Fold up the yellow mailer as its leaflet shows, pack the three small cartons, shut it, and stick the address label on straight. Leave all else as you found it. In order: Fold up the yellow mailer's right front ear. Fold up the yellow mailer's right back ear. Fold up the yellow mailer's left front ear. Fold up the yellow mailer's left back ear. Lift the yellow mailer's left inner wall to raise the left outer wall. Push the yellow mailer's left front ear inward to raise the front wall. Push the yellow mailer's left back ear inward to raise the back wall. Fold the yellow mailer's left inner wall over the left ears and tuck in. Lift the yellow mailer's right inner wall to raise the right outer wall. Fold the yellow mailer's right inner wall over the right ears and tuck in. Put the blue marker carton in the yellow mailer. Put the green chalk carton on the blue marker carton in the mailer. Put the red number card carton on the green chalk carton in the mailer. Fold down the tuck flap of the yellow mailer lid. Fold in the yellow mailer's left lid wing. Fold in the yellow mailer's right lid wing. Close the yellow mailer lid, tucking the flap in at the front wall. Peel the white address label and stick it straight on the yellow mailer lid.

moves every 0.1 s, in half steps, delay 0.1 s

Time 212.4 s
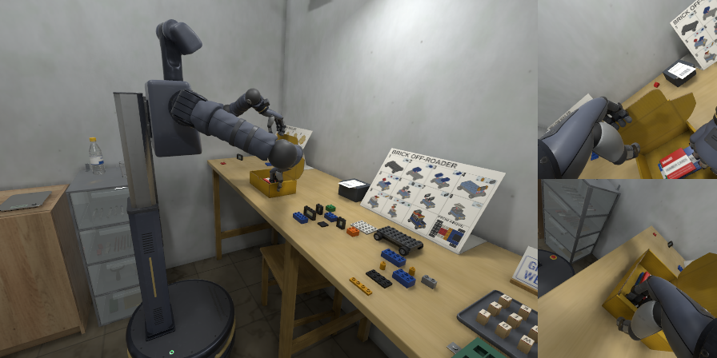C519 R513607534500600500440500580017t515528624i521560626m504561625r487562621l472564610e514544442 L514544568513599507413514453038t515480625i521427625m504427625r488427622l472425609e444525618

Rt500504500i500499499m500495500r500495500l501494500 L566466535504500495500
Rt499504500m500495500r500495500l501494500 L542482525
Rt499504500m500495500r500495500l500494500 L515494507
R500500500t500504500m500499500r500495500 L500500500
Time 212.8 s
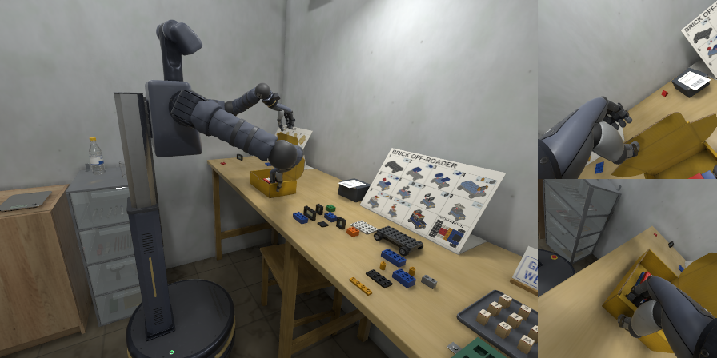C519 R513608534500600500439500579009t515533624i521559625m504555626r487555622l473556610e514544442 L525538573515599508413517453036t515479624i521428625m504428625r488427622l472425609e446521616

R500502500t500502500i500501500 L498500499
R500512500t501512496i500494498m500495497
R500518500t503524490i499488496m501491496r501496498
R500514500t504533484i499483493m501489495r501495498
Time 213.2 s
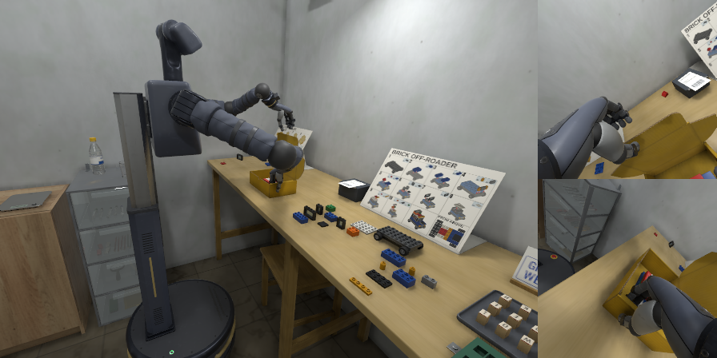C519 R513609534500600500439500579005t515536624i521557624m504554625r487552622l472553610e513545442 L525538573515598509413518453036t515479624i521428625m504428625r488427622l472425609e446521616

Rt504531485i499485494r501495498
R498510499
hold
Rr501495498 L502504501t500496500i500505500m500504500r500505500l500504500
Rt503530485 L502520501t500495500m500505500l500505500
